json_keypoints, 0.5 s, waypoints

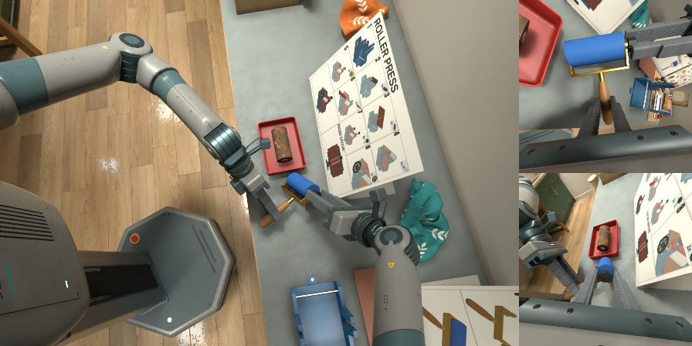R 633 -118 109, -13 69 -71, 81 -34 -48, 37. L 514 -95 53, 13 -70 -71, 13 -69 71, 23. Base. Camera 458 -199 890, 9 26 -96, 87 -49 -5
{"right": {"points": [649.0, -201.3, 193.9, 610.1, -108.2, 122.9, 656.2, -127.6, 95.2]}, "left": {"points": [499.0, -11.2, 138.0, 517.1, -109.8, 68.6, 511.7, -79.9, 38.1]}, "base": [0.0, 0.0, 0.000]}

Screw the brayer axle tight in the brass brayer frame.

{"right": {"points": [648.6, -201.6, 194.5, 608.1, -130.7, 102.0, 657.9, -106.5, 116.5]}, "left": {"points": [498.4, -10.8, 138.9, 515.7, -101.4, 61.5, 513.3, -87.4, 47.2]}, "base": [0.0, -0.1, 0.000]}
